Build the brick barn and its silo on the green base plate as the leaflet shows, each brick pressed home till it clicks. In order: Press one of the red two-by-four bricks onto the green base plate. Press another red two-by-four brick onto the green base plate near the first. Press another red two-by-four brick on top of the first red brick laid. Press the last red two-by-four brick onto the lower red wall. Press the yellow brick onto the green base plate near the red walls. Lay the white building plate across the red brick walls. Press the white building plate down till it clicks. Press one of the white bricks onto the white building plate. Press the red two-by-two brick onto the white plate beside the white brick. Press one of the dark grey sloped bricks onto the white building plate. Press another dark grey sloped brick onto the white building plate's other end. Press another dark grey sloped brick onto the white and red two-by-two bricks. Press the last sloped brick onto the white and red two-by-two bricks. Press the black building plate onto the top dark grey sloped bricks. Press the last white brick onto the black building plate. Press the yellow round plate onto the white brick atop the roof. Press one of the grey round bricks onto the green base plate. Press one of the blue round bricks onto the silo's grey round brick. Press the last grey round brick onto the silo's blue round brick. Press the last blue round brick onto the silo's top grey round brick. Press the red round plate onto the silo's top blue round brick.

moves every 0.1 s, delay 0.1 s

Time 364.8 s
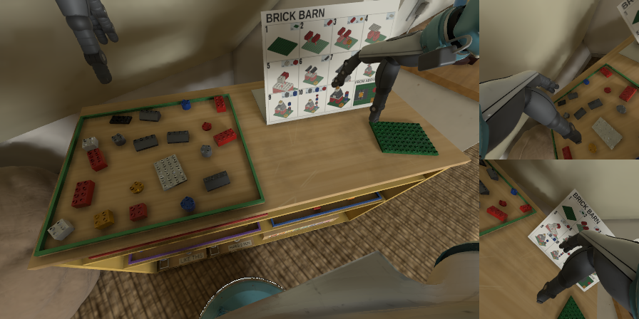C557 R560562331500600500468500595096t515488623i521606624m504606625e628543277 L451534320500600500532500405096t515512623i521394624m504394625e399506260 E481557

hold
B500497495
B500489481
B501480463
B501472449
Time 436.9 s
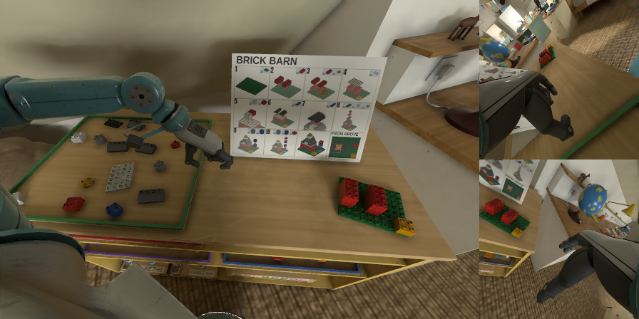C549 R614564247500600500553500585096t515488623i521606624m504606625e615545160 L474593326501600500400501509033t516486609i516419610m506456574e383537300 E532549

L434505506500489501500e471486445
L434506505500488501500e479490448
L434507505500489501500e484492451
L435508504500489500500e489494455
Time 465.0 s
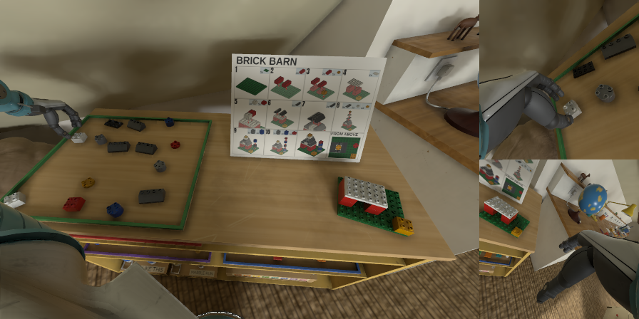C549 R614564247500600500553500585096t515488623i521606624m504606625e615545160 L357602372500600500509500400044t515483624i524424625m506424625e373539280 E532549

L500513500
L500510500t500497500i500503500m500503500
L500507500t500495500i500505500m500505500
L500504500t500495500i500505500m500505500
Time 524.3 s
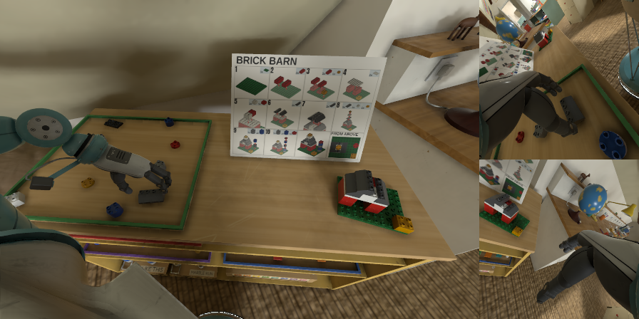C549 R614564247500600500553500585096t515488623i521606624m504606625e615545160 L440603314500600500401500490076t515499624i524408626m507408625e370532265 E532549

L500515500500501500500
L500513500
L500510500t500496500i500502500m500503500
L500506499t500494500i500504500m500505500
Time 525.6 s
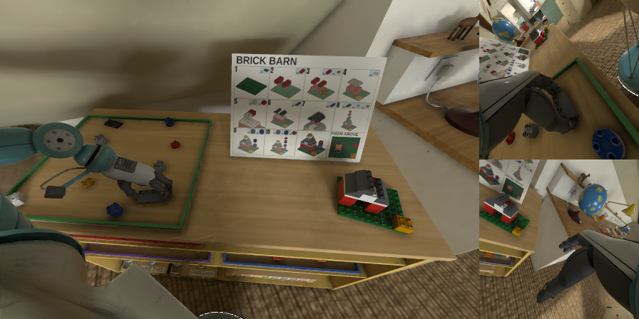C549 R614564247500600500553500585096t515488623i521606624m504606625e615545160 L440609314501600500400501491062t515493624i524417626m507416625e371532268 E532549

L500499500t502465494i499514499m499516497
L500491500t502463492i499517498m499517496
L502482502t502463492i499519498m500519496
L512478509
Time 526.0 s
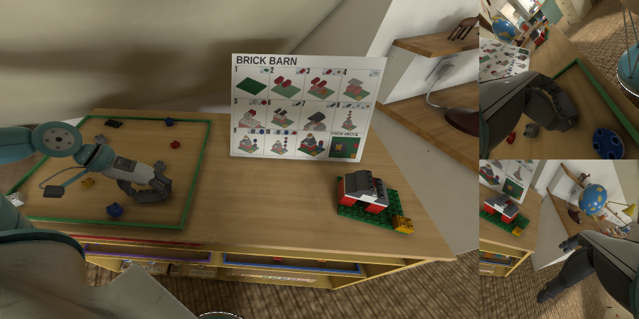C549 R614564247500600500553500585096t515488623i521606624m504606625e615545160 L440606314500600500400500491057t515489624i524416625m506417625e371532266 E532549

L525479519
L536483531
L544485540
L548487544
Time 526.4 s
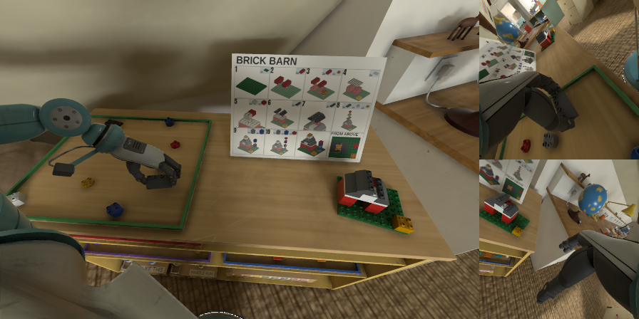C549 R614564247500600500553500585096t515488623i521606624m504606625e615545160 L451598324500600500400500491057t514490624i524417626m507417625e375534285 E532549

L550489543500500500500
L553490539
L556490533
L560490523501498500500e544506546
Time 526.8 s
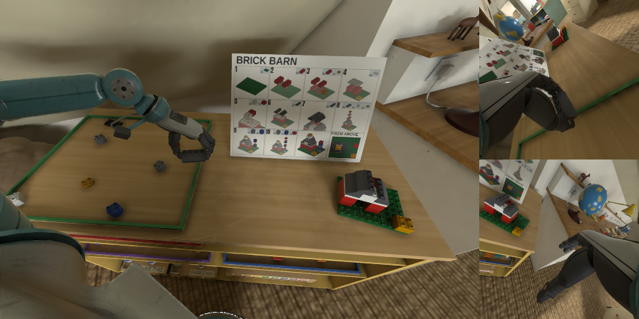C549 R614564247500600500553500585096t515488623i521606624m504606625e615545160 L474593342500600499400500491057t514490624i524417626m507417625e390540310 E532549

L563490513501496500500e546501540
L564490500501492500500e546499534
L564491487501488499500e546499528
L562491477501485499500e547498524
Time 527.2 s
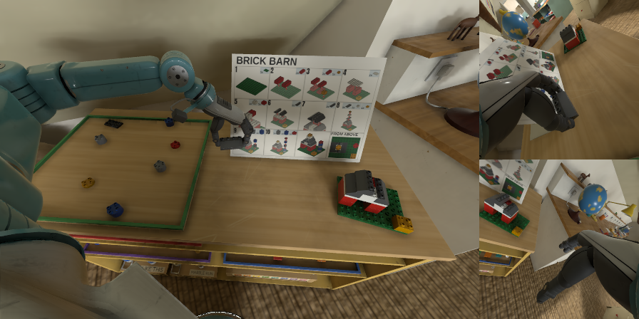C549 R614564247500600500553500585096t515488623i521606624m504606625e615545160 L500589345499600499402499482057t514490624i524417626m507417625e410540325 E532549

L559492471501482499500e552497521
L557493467500479500500e559497519
L557493466500476500500e568497515
L558493466500474499500t504463491e577496508
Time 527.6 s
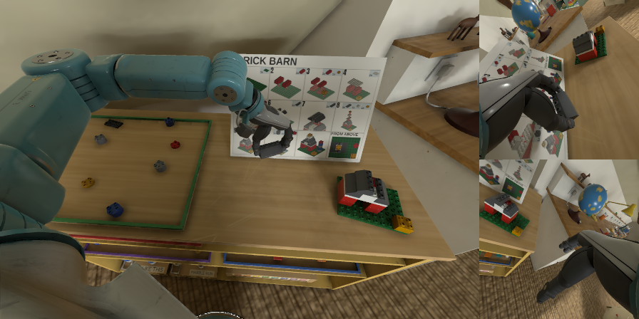C549 R614564247500600500553500585096t515488623i521606624m504606625e615545160 L526585333499600500410499456057t514490624i524417626m507417625e436538333 E532549

L559493467500473499500e583495499
L559494469500472499500e587494488
L561495472500471499500e587495477
L562497477500473499500e583496467
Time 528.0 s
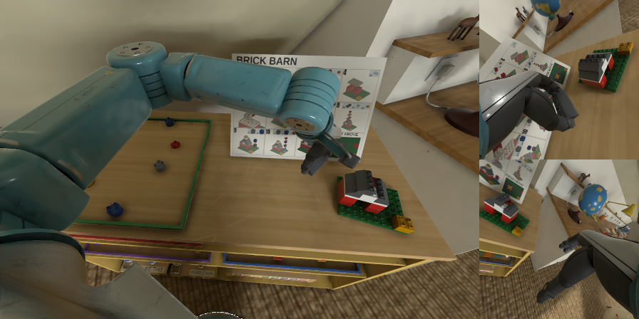C549 R614564247500600500553500585096t515488623i521606624m504606625e615545160 L551583320500600500435500424057t515489624i524417626m507417625e472536329 E532549

L562498481500476500500e575497459
L556501486501481500500e562499457
L548504491501487499500e548502459
L535511496500493499500e531506469
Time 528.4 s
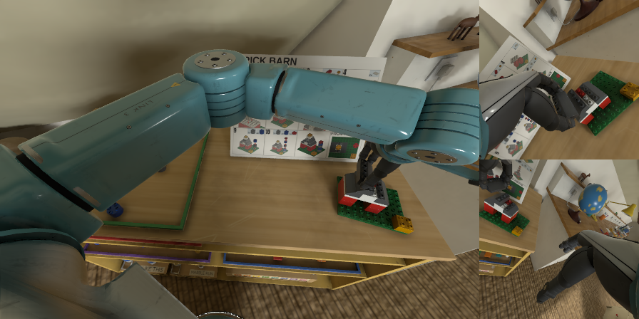C549 R614564247500600500553500585096t515488623i521606624m504606625e615545160 L576582313499600500463500407057t515489624i524417626m507417625e499536312 E532549

L522518498
L510520500
L503516501
L500509500
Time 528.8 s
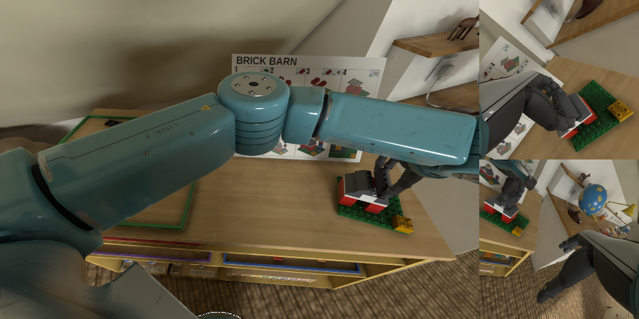C549 R614564247500600500553500585096t515488623i521606624m504606625e615545160 L584589312500600500467500406057t515489624i524417626m507417625e504540306 E532549

L500503500
hold
hold
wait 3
L499502502500499500500
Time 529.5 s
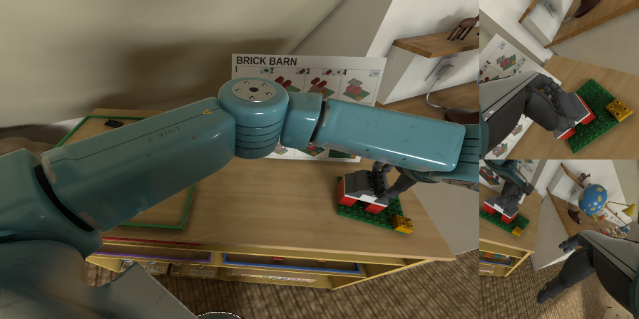C549 R614564247500600500553500585096t515488623i521606624m504606625e615545160 L584591312500600500466500406057t515489624i524417626m507417625e504540306 E532549

L497503503500498500500
L498503502
L499502500
L500502500500499500500
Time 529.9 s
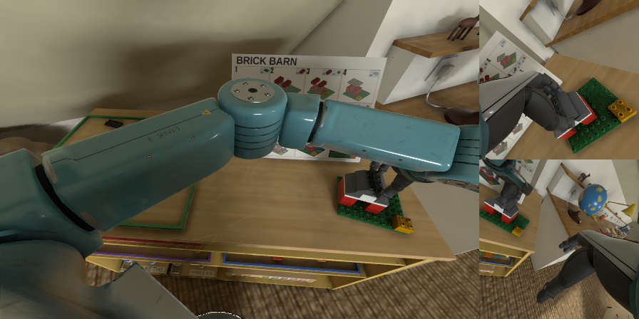C549 R614564247500600500553500585096t515488623i521606624m504606625e615545160 L583592313500600500468500405057t515489624i524417626m507417625e504541307 E532549

L500501501
L501501501500500500500
L501502500500502500500
L500504500
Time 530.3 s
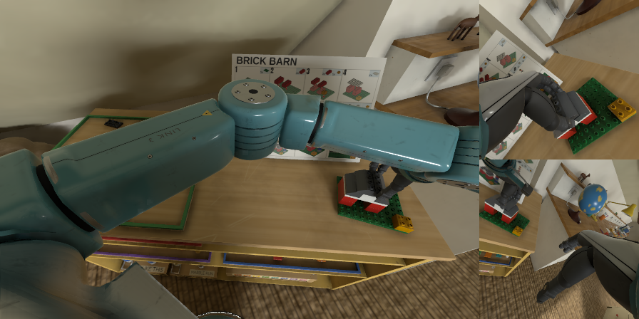C549 R614564247500600500553500585096t515488623i521606624m504606625e615545160 L584592313500600500468500405057t515489624i524417626m507417625e504541307 E532549

L499506499500500500500
L499509499
L499511499
L499513499
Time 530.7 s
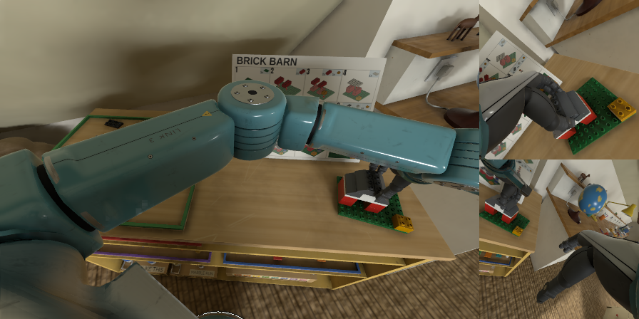C549 R614564247500600500553500585096t515488623i521606624m504606625e615545161 L584593313501600501468501405057t516489624i524417626m507417625e504542307 E532549

L499515499
L499513499
hold
hold
L499506499t501481498i499510500m499510499
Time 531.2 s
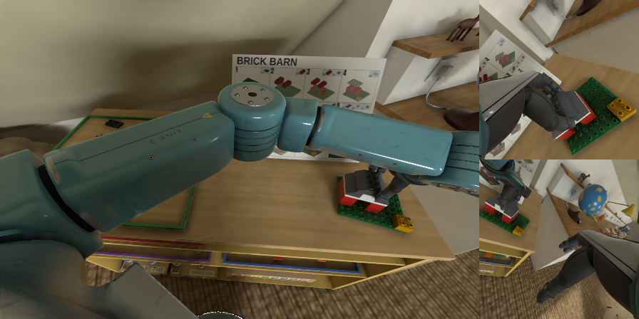C549 R614564247500600500553500585096t515488623i521606624m504606625e615545161 L584593313501600501468501405057t516489624i524417626m507417625e504542307 E532549

L500501500t501500500i500500501m500501500
L500500500t500501500i500499500m500499500
Lt500501500i500499500m500499500
L500500499t500501500i500498500m500498500
L500499499t500502500i500498500m500498500
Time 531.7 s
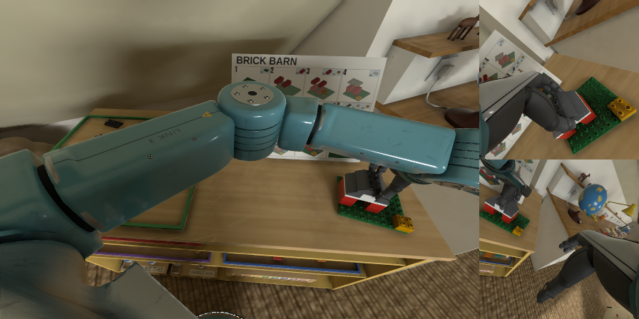C549 R614564247500600500553500585096t515488623i521606624m504606625e615545160 L584593313500600500468500405062t516492624i524414626m507415625e504542307 E532549

L500493500t500509500i500491500m500491500
L500486500t500507500i500492499m500491500
L500483500t499504500i499495499m500495500e501487500
L500485500i499501499m499501500
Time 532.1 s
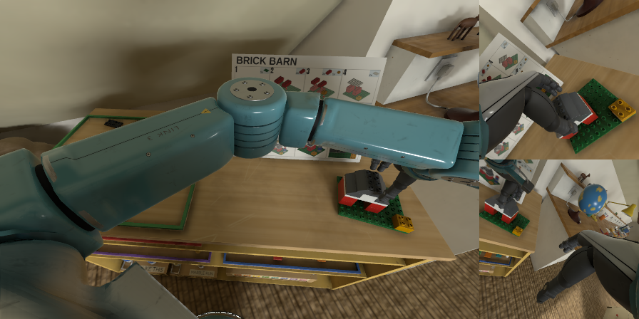C549 R614564247500600500553500585096t515488623i521606624m504606625e615545160 L583588313500600500468500405077t516499624i524406625m507406625e504539307 E532549

L500490500
Li500502500
hold
Lt500499500
hold
Lt500501500i499498500m500506499
Lt500506500i496493500m499526490
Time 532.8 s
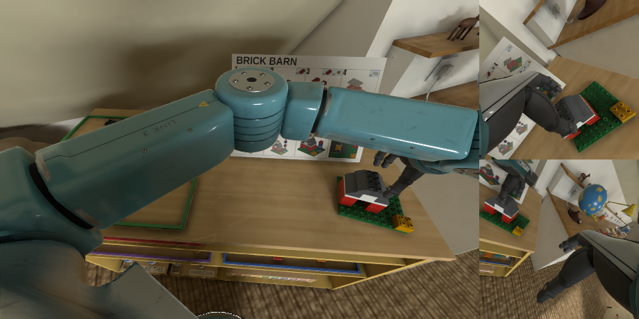C549 R614564247500600500553500585096t515488623i521606624m504606625e615545160 L583586313500600500468500405074t515498624i524409625m506409625e504537307 E532549

Lt500511500i494490500m499541473
Lt500512499i493489499m500538457
Li495493499m501522464
Lt500504499m501508480
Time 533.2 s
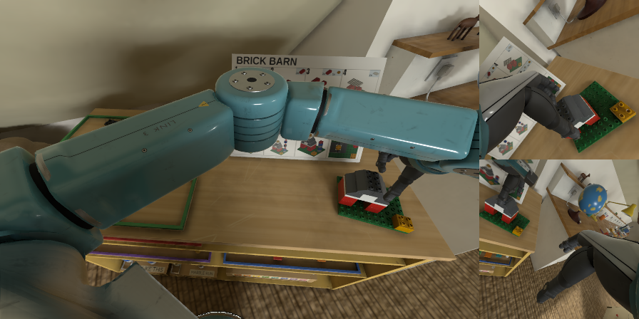C549 R614564247500600500553500585096t515488623i521606624m504606625e615545160 L583586313500600500468500405070t515510624i517396625m505453591e504537307 E532549

Lm501502493
Lm500501494
L499499501t501498501i500504501m500500495
L492495504t500492501i500509501
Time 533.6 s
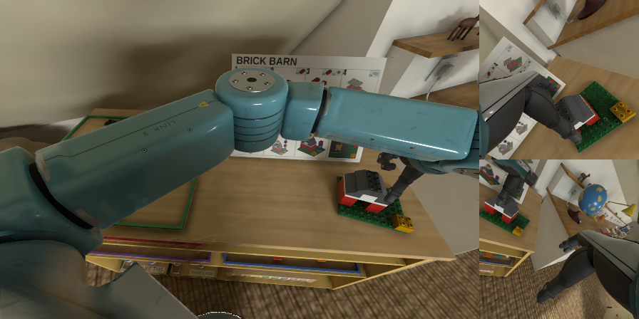C549 R614564247500600500553500585096t515488623i521606624m504606625e615545160 L583586313500600500468500405070t515512623i515397625m506456576e504537307 E532549

L483491509t500488501i500512500
L467490518t500487501i500507499
L453492526500501500500
L445494530500502501500t500495499i500505490e447496539
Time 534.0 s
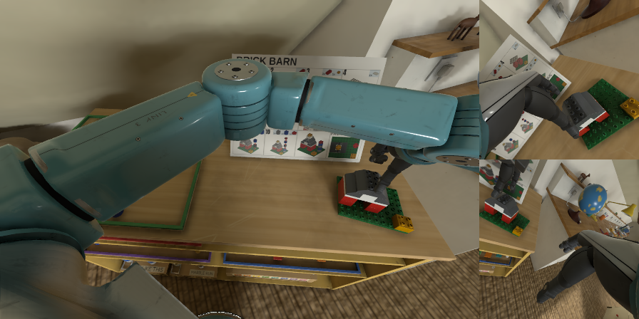C549 R614564247500600500553500585096t515488623i521606624m504606625e615545160 L573582318501600500468501405050t515499626i515411626m506456574e491536319 E532549

L441496531499503501500t500499497i500511482e442496535
L439497530499503501500t500496493i501510483e437498530
L438498529500504501500t500490486i501509490e434500524
L438499526500505501500t500489484i501510498e432500517
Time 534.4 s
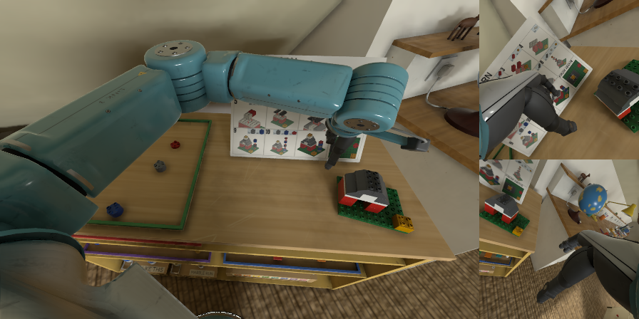C549 R614564247500600500553500585096t515488623i521606624m504606625e615546160 L548580331501600500464500407039t516493621i516422608m506456574e465535331 E532549

L437500524499505501500t501490488i501505500e429501510
L436500521499504500500t501490494i501505500e428501503
L436501519500504500500t501491498e427502496
L436501518500504501500t500498499i501506499m500500499e428502488
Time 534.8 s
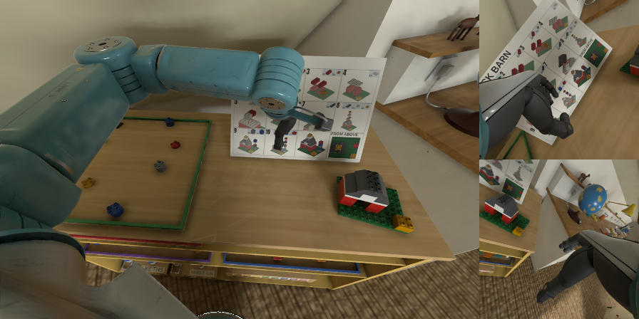C549 R614564247500600500553500585096t515488623i521606624m504606625e615545160 L521580341501600500457501410021t516480607i517430608m506456574e434536333 E532549

L435501517500503501500t500502499i500501500m501500500e429502480
L434502516500502501500t500500499m500500501e432502473
L434503515499502501500i499500500m500500501e435503466
L435503516t501492498i501507497m500500498e439502460
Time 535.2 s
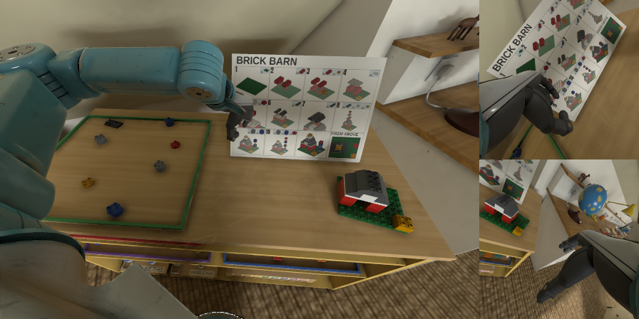C549 R614564247500600500553500585096t515488623i521606624m504606625e615545160 L493581347500600500453500412019t517478606i517432608m506456574e404537322 E532549

L435503516t500499500i500499500m500500499
L435505517t500498500i500501500
L435505519500499500500t500501501i499496501m500500501
L436506520500498500500
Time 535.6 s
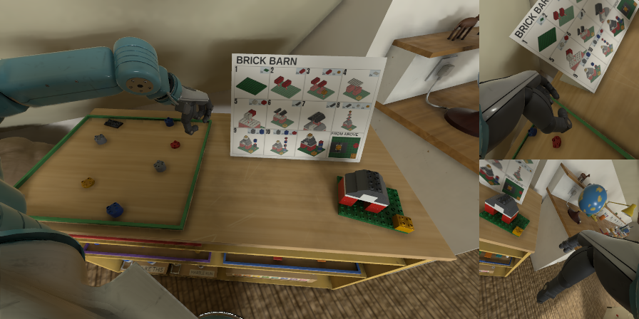C549 R614564247500600500553500585096t515488623i521606624m504606625e615545160 L465582354500600500452500412014t517475606i517434607m506456573e384537302 E532549

L437506521500497500500
L438508523500496501500
L438508525500496501500e489501478
L439510526500496500500e492503483
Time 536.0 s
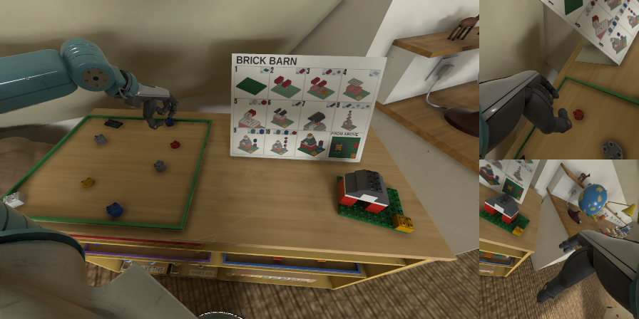C549 R614564247500600500553500585096t515488623i521606624m504606625e615545160 L438585364500600500456500410015t517475606i517432607m506456574e376536289 E532549

L440510528501496500500e496502491
L441512529501496501500e500501500
L442513530500496501500e503501507
L442514531500496501500e505503511
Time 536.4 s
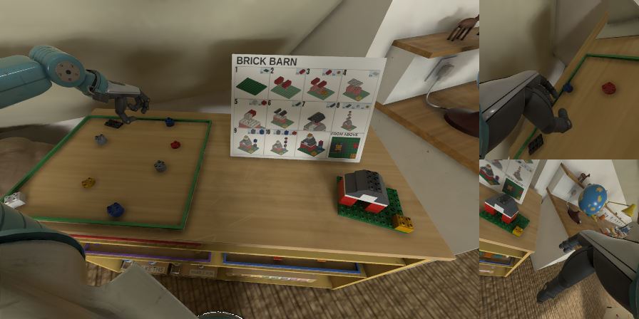C549 R614564247500600500553500585096t515488623i521606624m504606625e615545160 L413590376501600500462500408015t517475606i517432607m506456574e376537288 E532549

L443514530500497501500
L446515528501497500500
L451516525
L459516520500499501500
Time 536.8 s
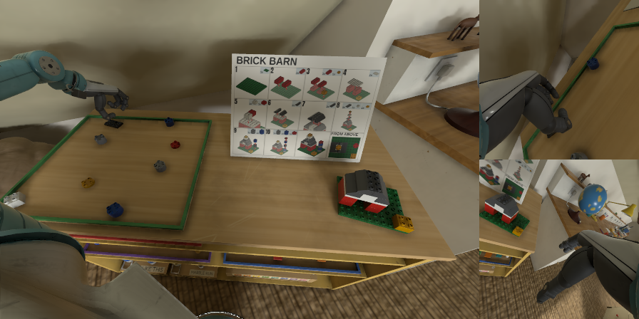C549 R614564247500600500553500585096t515488623i521606624m504606625e615545160 L389596388501600500466500406015t517475606i517432607m506456574e381539297 E532549

L468515516
L479513511
L488511506501499501500
L494506503
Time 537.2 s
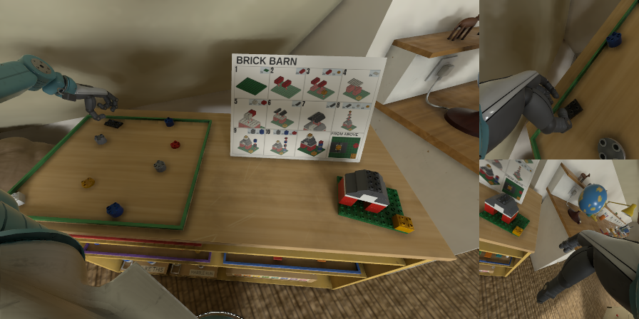C549 R614564247500600500553500585096t515488623i521606624m504606625e615545160 L377602394501600499467500406015t517475606i517432607m506456574e387540306 E532549

hold
L500500500
hold
hold
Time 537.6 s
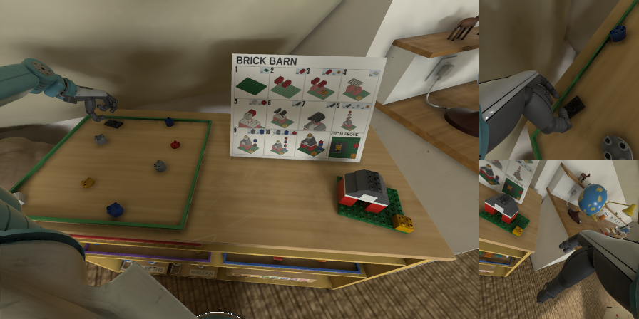C549 R614564247500600500553500585096t515488623i521606624m504606625e615545160 L376603394500600500467500406015t517475606i517432607m506456574e387540306 E532549

hold
L500505499
L499511499
L500514499
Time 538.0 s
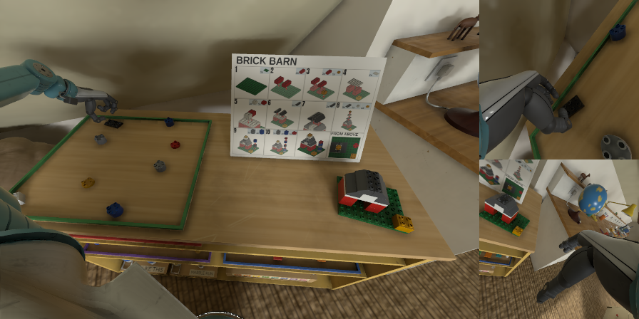C549 R614564247500600500553500585096t515488623i521606624m504606625e615545160 L376605394500600500467500406015t517475606i517432607m506456574e388541307 E532549

L500515500
L500513500
L500510500
L500506500
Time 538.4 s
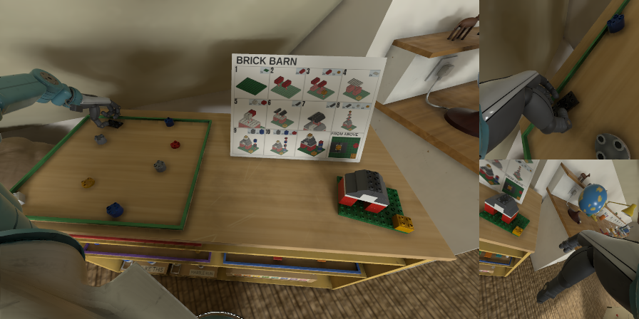C549 R614564247500600500553500585096t515488623i521606624m504606625e615545160 L376611394500600500467500406015t517475606i517432607m506456574e389542308 E532549

L500504500
hold
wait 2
Lt501495500i501504500
hold
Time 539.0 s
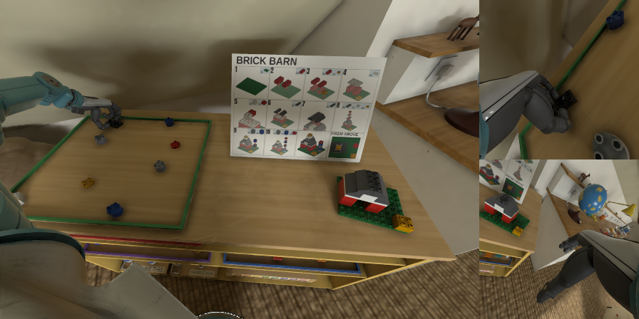C549 R614564247500600500553500585096t515488623i521606624m504606625e615545160 L376612394500600500467500406015t517475606i517432607m506456574e389543309 E532549

Li500504500
Li500504500
Lt500499500i500504500
Lt500498500i501504500
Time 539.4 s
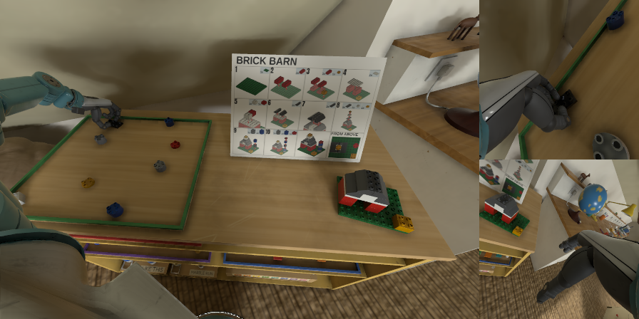C549 R614564247500600500553500585096t515488623i521606624m504606625e615545160 L376612394500600500467500406008t518470606i518437607m506456574e389543309 E532549

Lt500501500i500501500
Lt500498499i500502499m500500499
Lt500496498i500504498m500500497
hold
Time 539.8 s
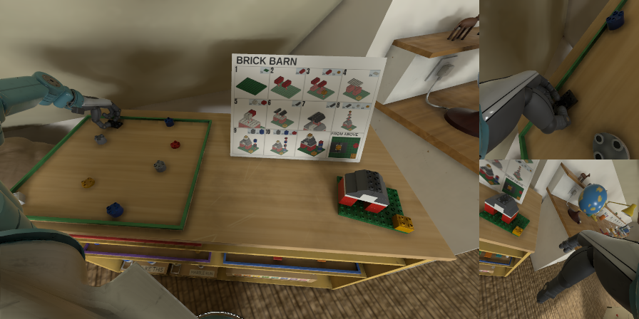C549 R614564247500600500553500585096t515488623i521606624m504606625e615545160 L376612394500600500467500406007t518470606i518438608m506456573e389543309 E532549

Lm500500497
Lm500500497
Lm500500497
Li501504499m500500497
